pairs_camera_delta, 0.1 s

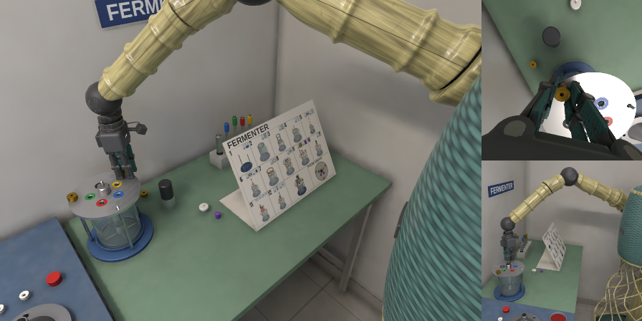R -340 29 949, 3 81 59, 6 59 -81, 23. Base. Camera 784, -2 -80 -59

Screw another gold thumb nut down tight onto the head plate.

position x=-2 y=-3 z=-2 rotation rx=+0.7 ry=+2.3 rz=+2.0 grip=+15 | base forward=+0 left=+0 turn_left=+0.0
